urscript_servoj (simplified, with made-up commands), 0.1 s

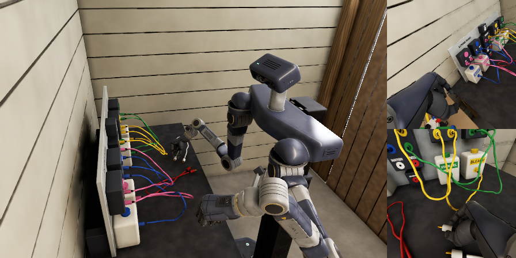R joints 82 11 -18 96 47 -90 -9, 360 -437 45, 26 56 -79, 83 -54 -11, 4, tips 14 32 125, 16 58 126, 7 45 62, -10 43 56, -22 41 51. L joints 82 76 -39 100 103 -95 -5, 406 342 386, 12 -25 -96, -88 43 -22, 12, tips 15 -28 124, 16 -66 125, 6 -44 75, -10 -40 66, -21 -39 59. Torso joints 605. Base. Camera 598 864 1014, -22 -83 -51, -97 24 2
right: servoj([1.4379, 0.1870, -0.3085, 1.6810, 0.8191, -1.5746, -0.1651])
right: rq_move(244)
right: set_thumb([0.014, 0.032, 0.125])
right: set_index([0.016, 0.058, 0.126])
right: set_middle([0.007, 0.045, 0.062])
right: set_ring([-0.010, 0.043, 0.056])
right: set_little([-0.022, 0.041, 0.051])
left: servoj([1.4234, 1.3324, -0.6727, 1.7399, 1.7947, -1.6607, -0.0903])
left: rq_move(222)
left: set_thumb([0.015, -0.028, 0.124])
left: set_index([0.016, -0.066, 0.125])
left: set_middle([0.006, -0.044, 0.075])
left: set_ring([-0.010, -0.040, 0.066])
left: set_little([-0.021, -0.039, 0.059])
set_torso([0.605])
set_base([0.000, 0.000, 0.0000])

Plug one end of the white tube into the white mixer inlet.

right: servoj([1.4025, 0.1304, -0.3306, 1.7912, 0.7208, -1.5711, -0.0331])
right: rq_move(255)
right: set_thumb([0.015, 0.045, 0.122])
right: set_index([0.018, 0.045, 0.122])
right: set_middle([0.006, 0.045, 0.063])
right: set_little([-0.021, 0.041, 0.051])
left: servoj([1.4237, 1.3318, -0.6727, 1.7394, 1.7946, -1.6609, -0.0912])
left: set_index([0.015, -0.066, 0.125])
set_base([0.000, 0.000, 0.0002])
